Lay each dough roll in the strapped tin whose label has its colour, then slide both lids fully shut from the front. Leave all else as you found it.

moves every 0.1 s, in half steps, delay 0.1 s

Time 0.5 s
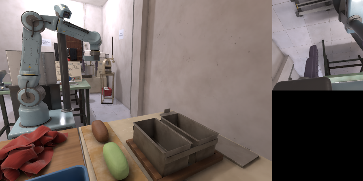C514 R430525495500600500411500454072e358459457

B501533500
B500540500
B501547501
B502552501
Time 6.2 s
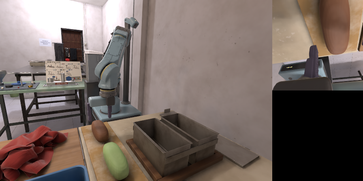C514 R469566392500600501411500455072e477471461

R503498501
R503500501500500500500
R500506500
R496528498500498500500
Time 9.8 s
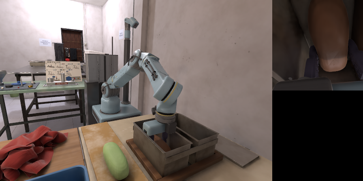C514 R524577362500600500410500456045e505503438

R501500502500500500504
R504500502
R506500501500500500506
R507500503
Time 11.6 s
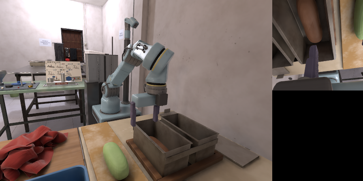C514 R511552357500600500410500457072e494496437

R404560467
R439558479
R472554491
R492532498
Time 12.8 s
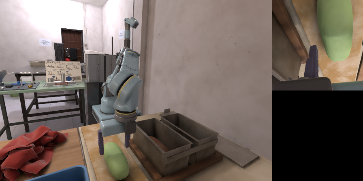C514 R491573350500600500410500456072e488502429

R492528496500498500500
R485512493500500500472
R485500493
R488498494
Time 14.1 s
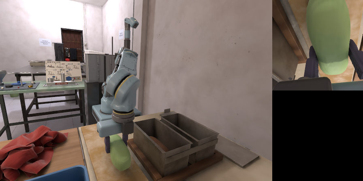C514 R490568349500600500411500455045e486501429

R581418536e535478537
R597440542e545484537
R604454545e546490534
R607466545
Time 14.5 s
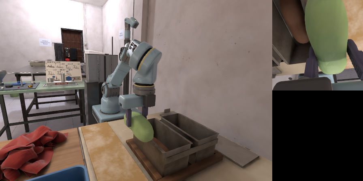C514 R507550357500600500411500455044e493495437

R612470549
R612474549
R611484547500502500500
R607508545
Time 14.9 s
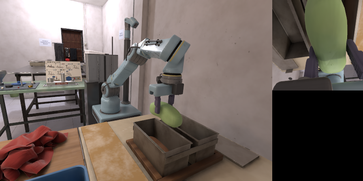C514 R531544367500600500411500455044e502496443

R599536541
R575572531
R549600522
R524608510e533526509
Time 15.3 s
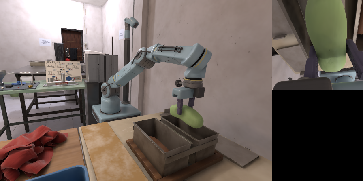C514 R552552375500600500410500455044e513501447

R509602503
R500578500
R498550501500500500500
R498524501
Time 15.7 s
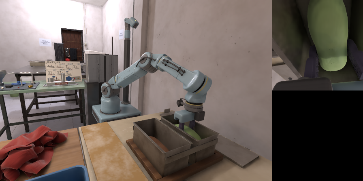C514 R555573377500600500411500455044e518506448

R500510500500500500504
hold
R503498501500500500505
R504500502
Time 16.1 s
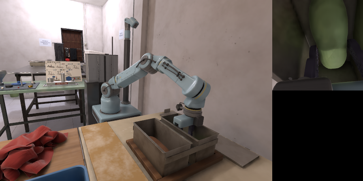C514 R555577377500600500410500455048e519507448

R505502504500500500506
R505500504
R507500503
hold
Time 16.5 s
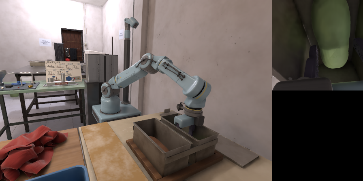C514 R556577378500600500410500455058e519507448

hold
hold
R500468500
R500432500
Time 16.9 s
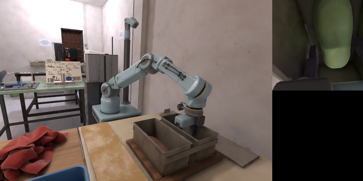C514 R557577378500600500410500455058e519507448

R502404503
R510402508500504500500
R519430514500526500500
R527470518501552502472
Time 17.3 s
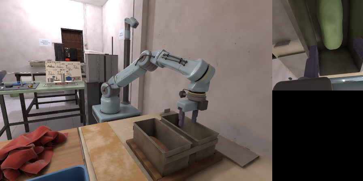C514 R558559378501600500410500457058e516503449

R534500520501566502500
R539508524502572499500
R540514526502572499500
R541518528501574502500e538526523
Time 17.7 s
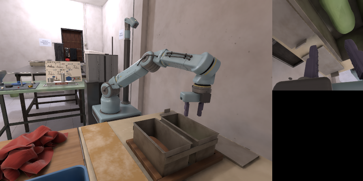C514 R565556383500600500400500501038e521505452

R544520528501574502500e538530523
R544520528500574500500e534528520
R537520525502572499500
R536524524502572499500
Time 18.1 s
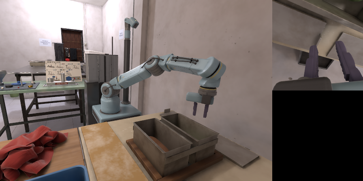C514 R574560389500600500416500554030e528511457

R534532520500566500500
R529542517501554502500
R519548514500532500500
R512550506
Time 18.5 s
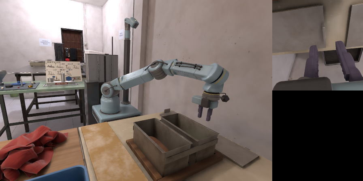C514 R581567394500600500451500587030e534517460

R506532505
hold
hold
R500500500
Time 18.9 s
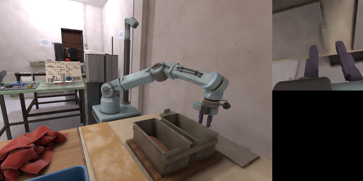C514 R583574395500600500455500589030e536519462

R499504498
R499520496
R503538493
R502546496
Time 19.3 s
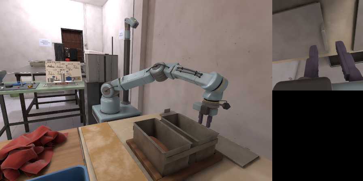C514 R583575394500600500455500589030e536520462

R500542500500500500470
R494524509
R493508517
R495498513
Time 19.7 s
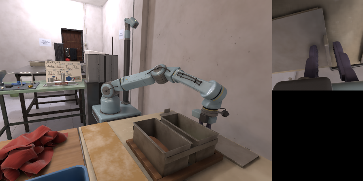C514 R582584394500600500455500589020e538522462

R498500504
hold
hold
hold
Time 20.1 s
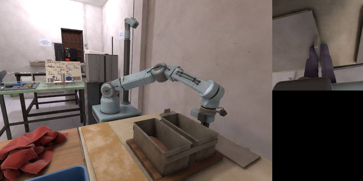C514 R582583396500600500455500589005e538521465

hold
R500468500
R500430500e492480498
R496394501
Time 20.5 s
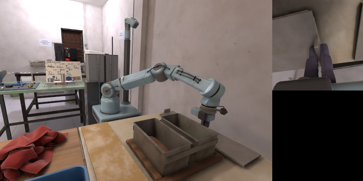C514 R582579396500600500455500589005e538520464

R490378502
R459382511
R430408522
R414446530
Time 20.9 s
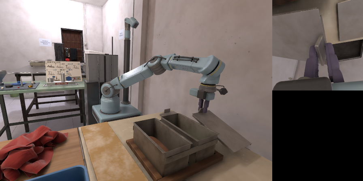C514 R576555398500600500455500589012e532509465

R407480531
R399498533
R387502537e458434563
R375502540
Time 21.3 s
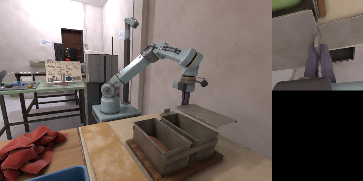C514 R555550405500600500455500589005e524492478

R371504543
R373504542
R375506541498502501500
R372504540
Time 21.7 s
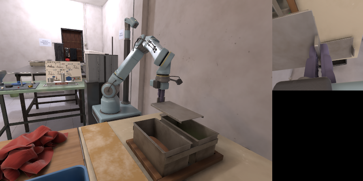C514 R527551414501600500455500589005e512478489

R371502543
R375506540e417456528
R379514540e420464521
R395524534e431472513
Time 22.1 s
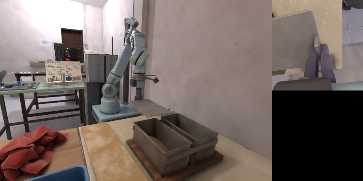C514 R500552423500600500455501589005e494467496

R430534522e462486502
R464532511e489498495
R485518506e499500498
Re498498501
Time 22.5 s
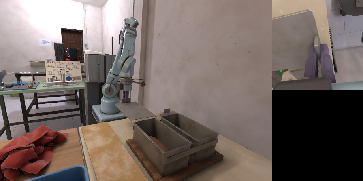C514 R486558427500600500455500589005e484464496

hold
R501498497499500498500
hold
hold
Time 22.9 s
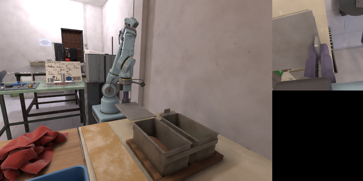C514 R486558427501600500455500590005e484463496

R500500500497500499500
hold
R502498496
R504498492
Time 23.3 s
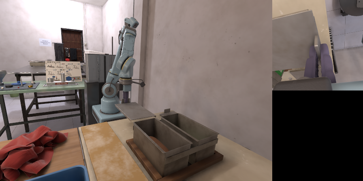C514 R486558427501600499455501589005e484463496

R505498489499500498500
R505496489
R505498489
R504502492
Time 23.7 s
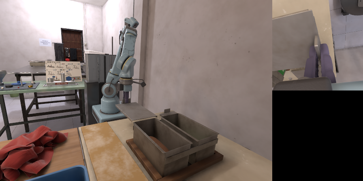C514 R487558425501600499455501589005e485464495

R504504492499500498500
R503506493
R503506493
R505506494
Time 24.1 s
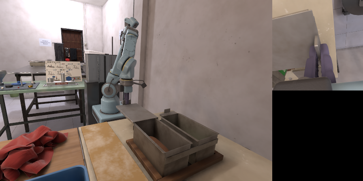C514 R488559423502600499455502589005e487465493

R506502491
R505500489
R505498489
R505498489
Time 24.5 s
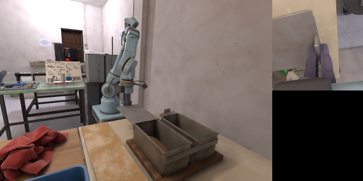C514 R489560421502600499456502590005e490466492

hold
hold
hold
R513498474
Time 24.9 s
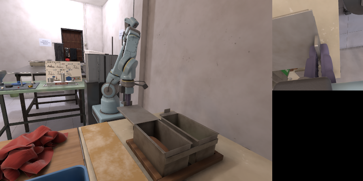C514 R490560420502600499456502590005e491466491

R527496447
R536498426
R541496418
R544498413
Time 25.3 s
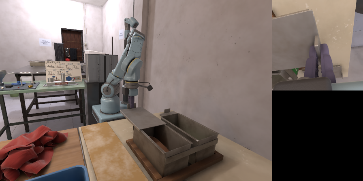C514 R496559408501600499456501590005e497471483

R545498413
R544498413
R540500421499498498500e530548438
R531500442
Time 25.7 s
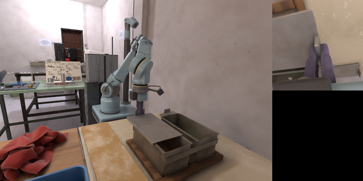C514 R505559389501600499456501590005e506481469

R523500460
R516500474
R512500479
hold
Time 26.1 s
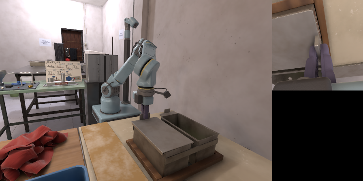C514 R509559381501600500455501589005e509487461

R505500494
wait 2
R504500495497500499514
hold
R501498497
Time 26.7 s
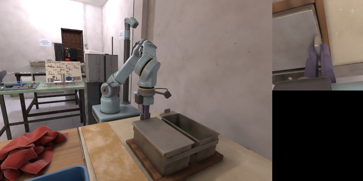C514 R509559381501600500455501589007e509488460

R497494502
R499486498
R502474496
R504456502
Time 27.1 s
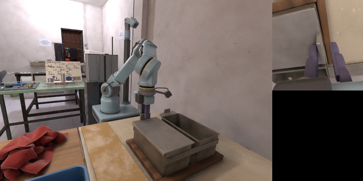C514 R510558380501600499455501589020e509488460

R511448516
R533472555
R555504591500498500510
R565524608
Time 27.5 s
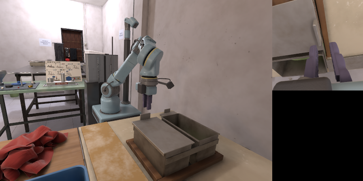C514 R513550385501600499455502589020e508483466

R562528608e522484587
R565530611503498501500
R566530610
R565528608501498502500
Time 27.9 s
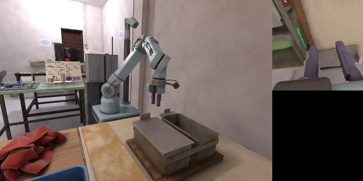C514 R527555409501600499454501589030e512479485

R565528608
R564530606501498502500
R564530606e515508575
R564532606501498502500e515514575
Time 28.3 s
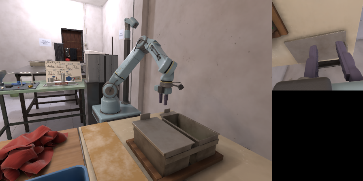C514 R541562432500600499453501588030e514478502

R557534597e514516563
R538542566502498499500e518518541
R516546530
R506532508
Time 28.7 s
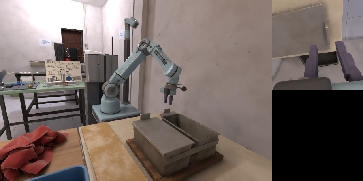C514 R553569452500600499452501588030e518481516

hold
hold
hold
hold
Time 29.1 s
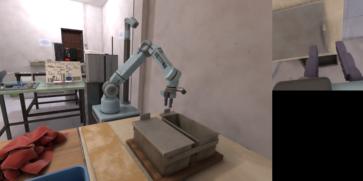C514 R554573453500600500451500587030e520483516

R499520498
R499540498
R501548497500502500500
R499540498500502500470
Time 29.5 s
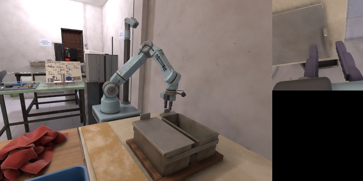C514 R554579453500600500452500588030e522485515

R494524509
R491508516
R494500512
hold
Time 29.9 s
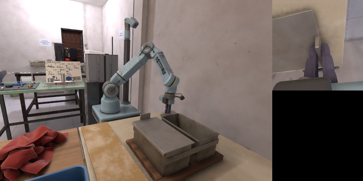C514 R552583455500600500452500588006e524487516

hold
hold
hold
hold
R500470500
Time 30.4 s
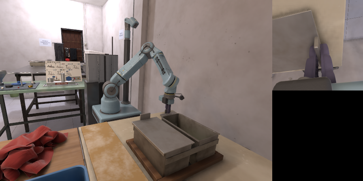C514 R552583455500600500452500588005e523486516

R498436501
R492406498
R484390494
R463392485
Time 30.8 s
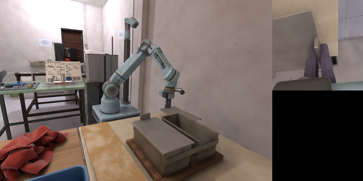C514 R552571455500600500452500588005e517481517

R441406478498502501500e429454496
R414440467497504499500e432460489
R396474462
R391504459499502498500
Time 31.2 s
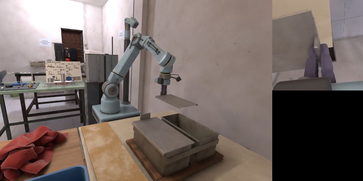C514 R539552450500600500454500589005e501470516

R401522462500504500500
R427532472
R458534485
R484522494
